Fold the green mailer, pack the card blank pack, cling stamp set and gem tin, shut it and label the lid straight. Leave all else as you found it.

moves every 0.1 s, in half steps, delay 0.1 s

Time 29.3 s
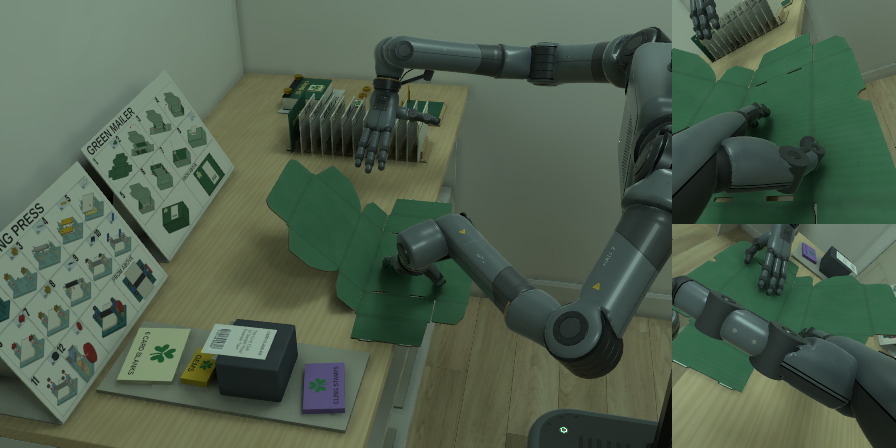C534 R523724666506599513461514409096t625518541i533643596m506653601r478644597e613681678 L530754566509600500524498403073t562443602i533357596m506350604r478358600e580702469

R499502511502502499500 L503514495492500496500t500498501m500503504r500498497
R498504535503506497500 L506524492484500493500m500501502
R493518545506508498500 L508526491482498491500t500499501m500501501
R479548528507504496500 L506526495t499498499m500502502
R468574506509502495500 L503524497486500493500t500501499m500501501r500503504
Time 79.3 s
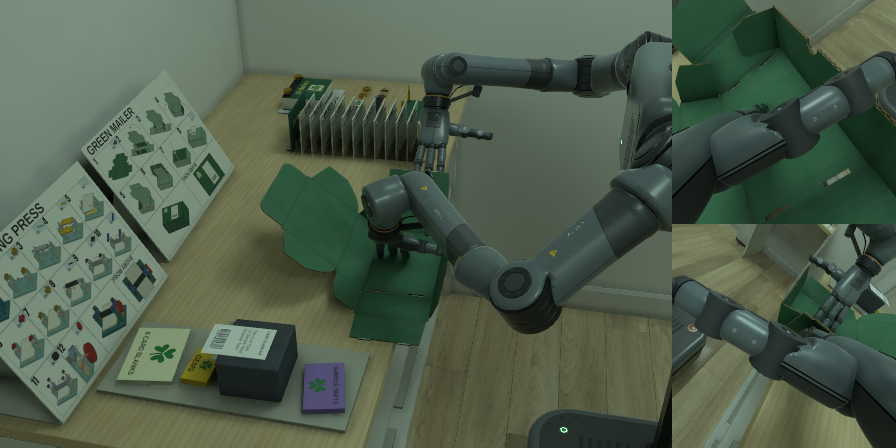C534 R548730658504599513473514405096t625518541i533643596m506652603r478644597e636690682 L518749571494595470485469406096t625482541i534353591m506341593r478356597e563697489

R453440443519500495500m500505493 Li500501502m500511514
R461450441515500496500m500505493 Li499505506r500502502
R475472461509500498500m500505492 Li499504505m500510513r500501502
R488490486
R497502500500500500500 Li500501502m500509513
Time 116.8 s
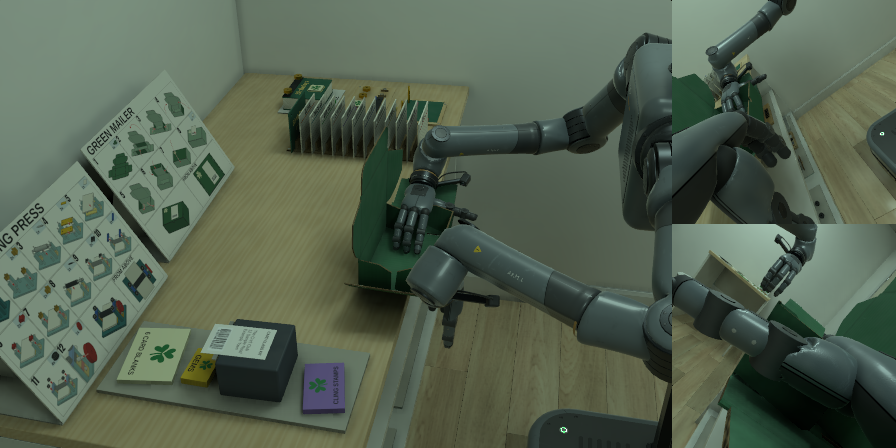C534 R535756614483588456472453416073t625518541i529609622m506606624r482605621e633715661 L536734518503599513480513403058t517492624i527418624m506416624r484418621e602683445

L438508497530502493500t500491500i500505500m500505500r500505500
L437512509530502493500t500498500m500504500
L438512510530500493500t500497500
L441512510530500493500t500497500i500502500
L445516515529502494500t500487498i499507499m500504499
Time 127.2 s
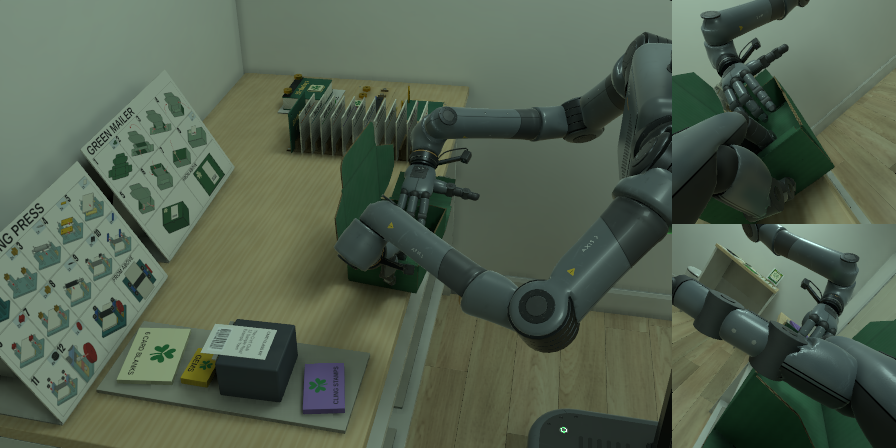C534 R536745614489593465470463412069t625518541i529609622m506598625r482605621e633711666 L517746569506598518466519408004t518455620i525436624m506435623r486434620e569700481

R502484506503504500500 L505506503491502502500t502480490i499515495r500502500
R506464508509508498500 L505508503481502505500
R512448511515510496500 L507508505469502510500
R516444523516510494500 L505508506465502514500
R522450536513510494500 L505510506463502512500
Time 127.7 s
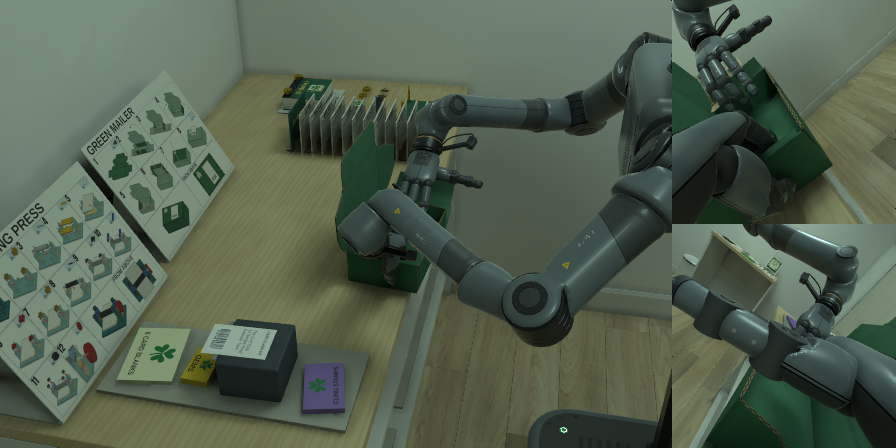C534 R538737616489595472464470411069t625518541i529609622m506598625r482605621e634708669 L517746569500600503464503407004t517456621i525436624m506435623r486435621e566697482

R527458548510510494500 L507512505463500512500
R528462555509508495500 L505514503463500512500t503478489m500503500r500503499
R527464558509506495500 L505514503463500512500
R526468553509506495500 L504516502465502511500
R514480533 L503514497475500508500t504475487i499512497m500502500
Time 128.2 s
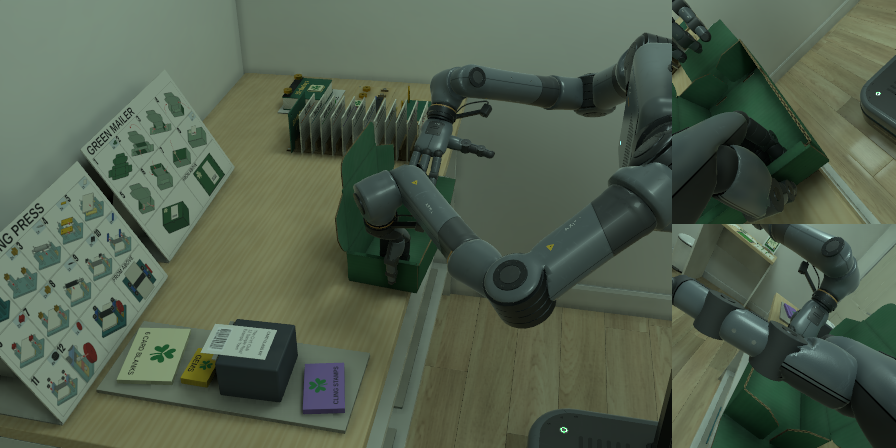C534 R546725632491598484455482412069t625518541i529609622m506598625r482605621e644699678 L518746570488594469466467412005t517459622i525438623m506437623r486437620e559692490

L502514496490500503500
L501514494
hold
hold
hold
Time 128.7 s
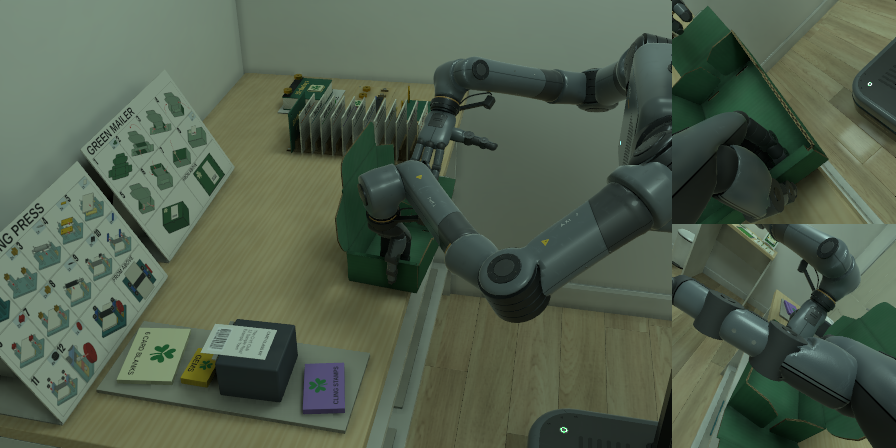C534 R547724633492598484455482412069t625518541i529609622m506598625r482605621e644699678 L518746570487593467467464413006t517459622i525438623m506437623r486437620e559692491

R500500500
Lt504473486i499511497m500501500r500500501
R500500500
hold
Lr500502500
hold
R493504511494498502500
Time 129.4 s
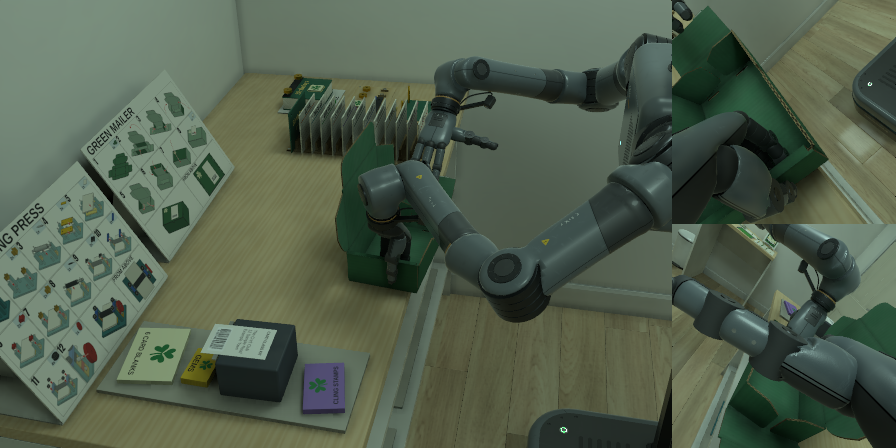C534 R547724633492598484455482412069t625518541i529609622m506598625r482605621e644699679 L518746570487593467467464413006t517459622i525438623m506436623r486437621e559692491

R486512527482494507500
R482518541473492512500 Lt505472485i499510497r500503499
R480520545470492514500
R477518538473494512500
R472514526482496507500
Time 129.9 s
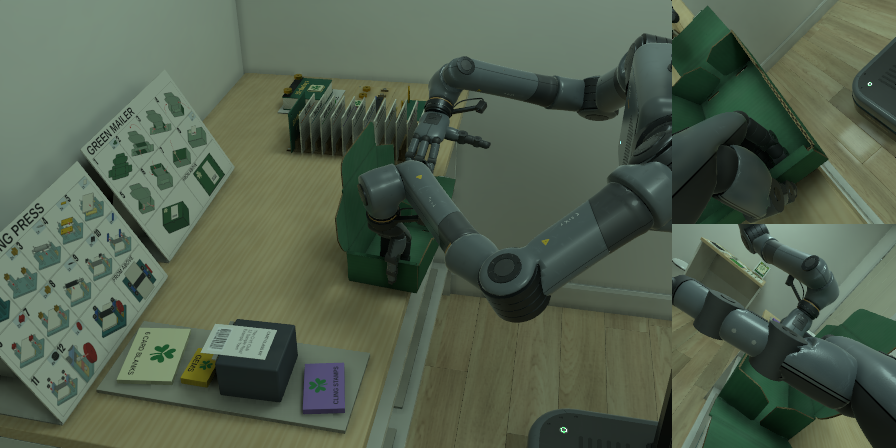C534 R543727641484592465463462416069t625518541i529609622m506598625r482605621e644703676 L518746570486593467467464413006t517459622i525438622m506436623r486437621e559692491

R469508518490496503500
R466506515494496502500
R463504512496498501500
R463504512496498501500
R463504512496498501500
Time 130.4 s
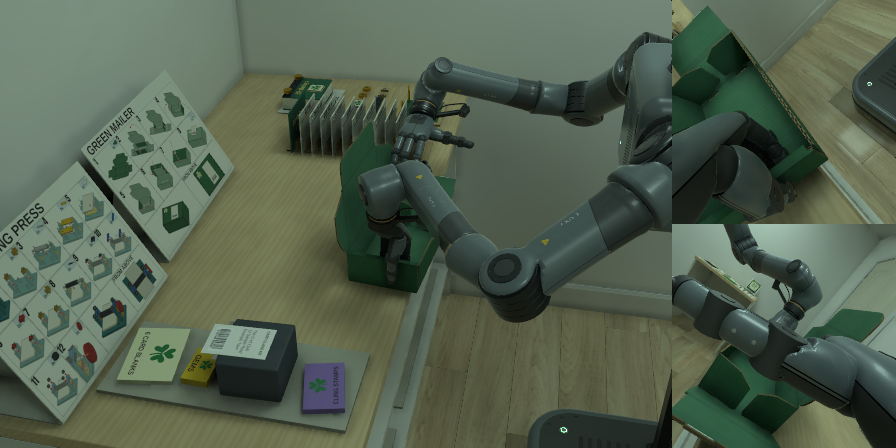C534 R535728646483588456467453418069t625518541i529609622m506598625r482605621e636704673 L518746570486593467467464413006t517459622i525438622m506436623r486437621e559692491

R463504512496498501500r500500499
R469504510r500499499
hold
R511498501503502500500
R547490497509506498500r500501500
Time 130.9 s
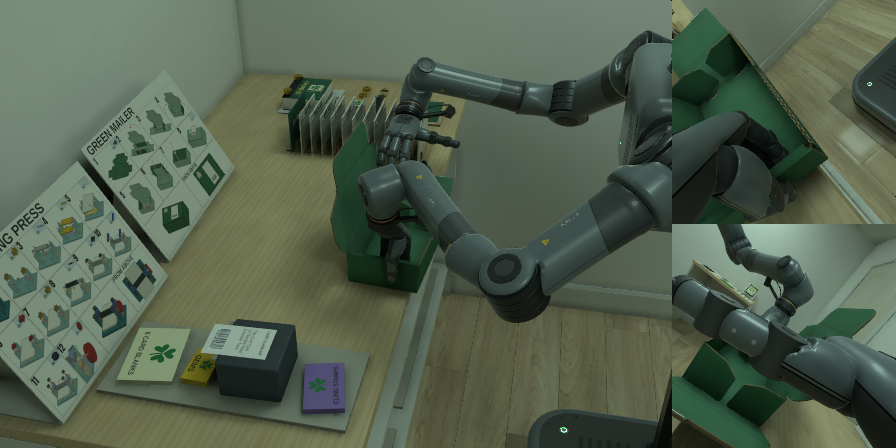C534 R530729648482587454469451419069t625518541i529609622m506598625r482604620e628703671 L518746570487593467467464413005t517459622i525438622m506436623r486438621e559692491

R570484494512510495500r500502501 Lt505472484i499510498m500500501r500502500
R578482490513510494500r500501501
R559488490509508495500
R526496494r500499500
R503500497
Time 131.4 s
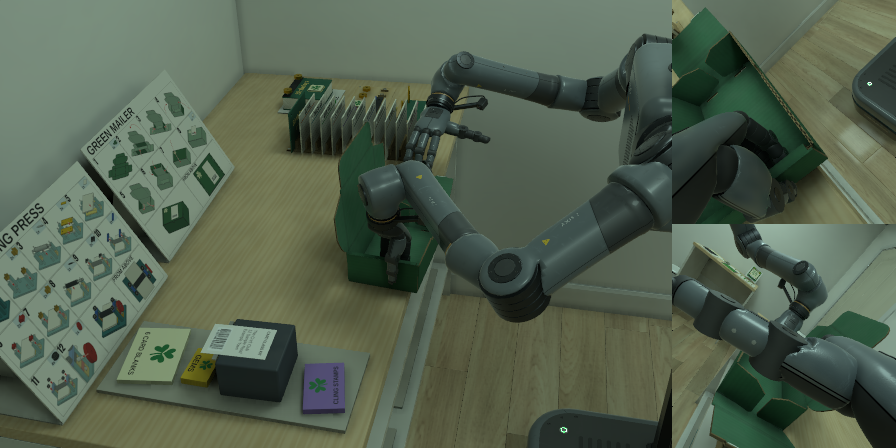C534 R545725646482591464461460417069t625518541i529609622m506598625r482605621e646703675 L518746570486593467467464413006t517458621i525437623m506435624r486437621e559692491

hold
hold
R519490529503508497500t489486530i499492502m500497499r500495500e529484513
R541482555505518496500t468477556i499486502m500491499r501489500
R553496557500522500500t440478567i499487501m500489499r501489500
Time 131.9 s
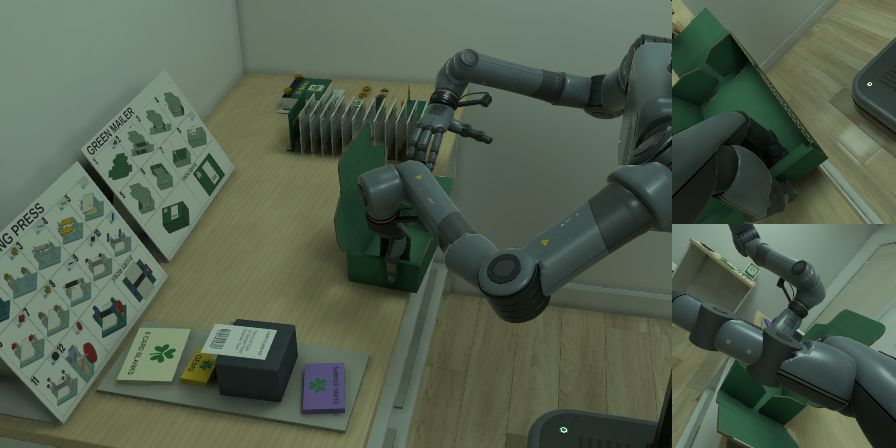C534 R548724650482592466457461418073t620510559i529604624m506596625r483601621e649702676 L518746570487593467467464413006t517458621i525437623m506435624r486437621e559692491

R555522548493522504500t416491553i499488501m500488500r501489500 L502514496
R555546538488522507500t423506528i499487500m500488500r501489500
R553560526485520510500t451514509i499487500m500489500r501489500
R537568510482514513500t479513501i499489500m500495500r501488500
R517572499479506515500t494511500i500495500m500496500r500495500
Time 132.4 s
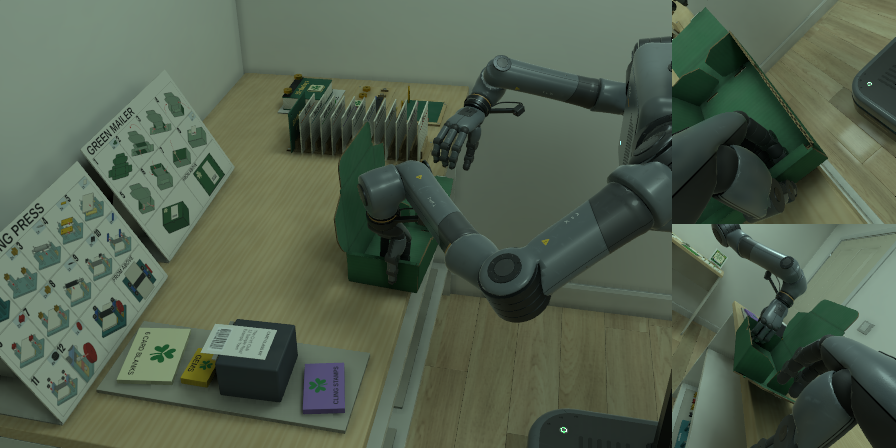C534 R563735660467586460445449434057t518505624i527581625m506577625r484581621e672707668 L518746570486593467467464413006t517459621i525437623m506435624r486437621e559692491

R501574492476502518500t499511500i500495500m500498500r500495500 L501514494
R494570487479500518500t500511500i500496500r500497500
R494546490486500512500t500501500i500497500m500499500r500497500
Rt501510499i499491499m500496499
Rt500503500i500499500m500501500
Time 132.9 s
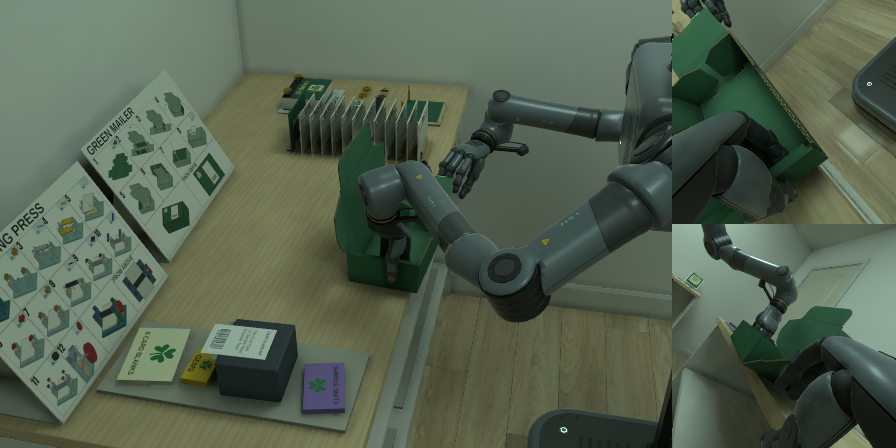C534 R562748657457574448452433443041t517516624i526573625m506574624r485576621e670715660 L518746570486593467467464413006t517458621i525437623m506435624r486437621e559692491

Rt500510499i500496500m500498500
Rt500499500i500504500m500502500
Rt500498500m500501500
R495500488
R488500471
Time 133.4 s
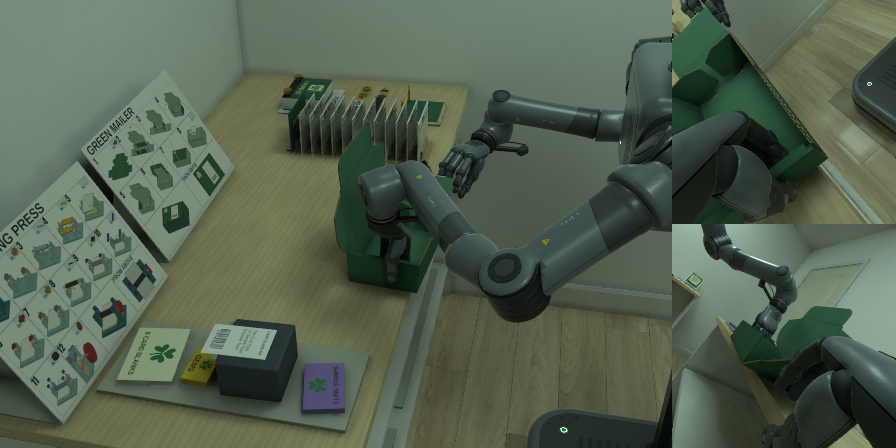C534 R562748657457574449452433443038t517520623i526575624m506574624r485575621e670715660 L518746570486593467467464413006t517458621i525437623m506435624r486437621e559692491

R483500457 Lt504471484i499509498m500502500r500503499
R481500453e501504494
R477490460500498500500
R469472476500494500500
R460460489500490500500
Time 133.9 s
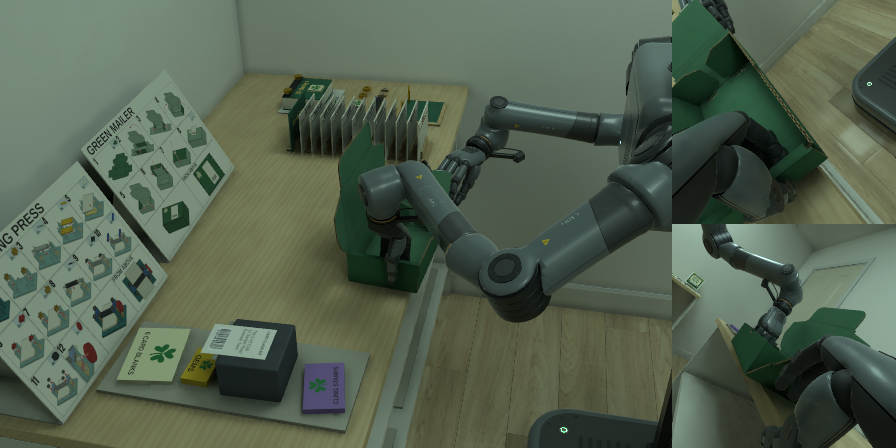C534 R557745647458574448453433442039t517519623i526575624m506574624r485575621e668716659 L518746570486593467467464413006t517458621i525437623m506435624r486437621e559692491

R452458493498488501500
R448460494495488504500
R444464495493488504500
R449466485494486502500
R459468469497482503500
